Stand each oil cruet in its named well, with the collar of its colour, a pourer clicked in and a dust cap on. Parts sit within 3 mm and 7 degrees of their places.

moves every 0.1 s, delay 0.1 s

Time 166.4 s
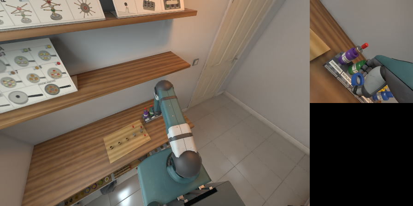C549 R501728409516598507457500590038t515521624i521573625m504574625e513592354

R548488533501510500500
R544488536500509500500
R540488540500507499500
R535488544500506499500
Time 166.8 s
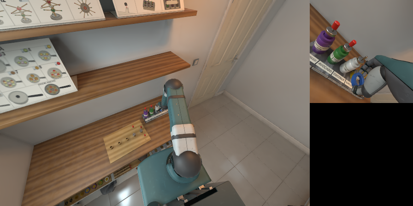C549 R520723423517598505471500596038t515521624i521573625m504574625e525591356

R530489547500505500500
R525491549501504500500
R520494546501503500500
R513500532501502500500
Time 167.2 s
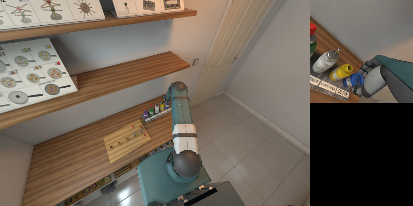C549 R533719443518598503479501598038t515521624i521573625m504574625e532598358

R508505517
R503505508
R501502504
hold
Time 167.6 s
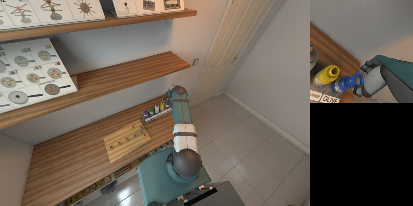C549 R537720452518598503481500598038t515521624i521573625m504574625e534606359

R500501500
hold
hold
hold
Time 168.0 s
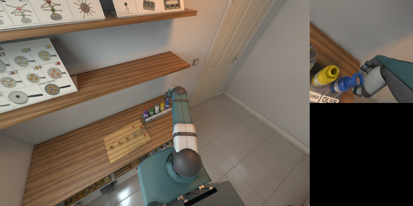C549 R537720452518598504480500598038t515521624i521573625m504574625e534607359

R499502499
R499505498
R499508498
R500510499
R500513500
